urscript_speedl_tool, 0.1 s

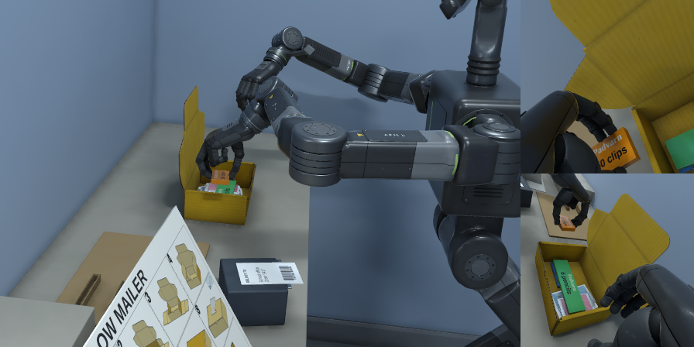R 36 479 1665, 0 97 -24, -71 -17 -68, 39, tips 15 20 125, 21 74 125, 4 74 125, -12 75 121, -28 77 109. L -49 544 1357, -5 100 0, 100 5 4, 35, tips 15 -19 124, 24 -69 125, 6 -69 125, -10 -42 56, -22 -41 51. Base. Camera 1502, 3 37 93, 100 -8 0

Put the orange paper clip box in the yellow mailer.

speedl(in_tool([0.000, 0.000, 0.000, 0.00, 0.00, 0.00]), a=5) # right
rq_move(150) # right
set_thumb([0.000, 0.000, 0.000]) # right
set_index([0.000, 0.000, 0.000]) # right
set_middle([0.000, 0.000, 0.000]) # right
set_ring([0.000, 0.000, 0.000]) # right
set_little([0.000, 0.000, 0.000]) # right
speedl(in_tool([0.236, 0.012, 0.009, -0.03, 0.05, 0.26]), a=5) # left
rq_move(202) # left
set_thumb([0.000, 0.000, 0.000]) # left
set_index([0.000, 0.000, 0.000]) # left
set_middle([0.000, 0.000, 0.000]) # left
set_ring([0.000, 0.000, 0.000]) # left
set_little([0.000, 0.000, 0.000]) # left
set_base([0.000, 0.000, 0.00])
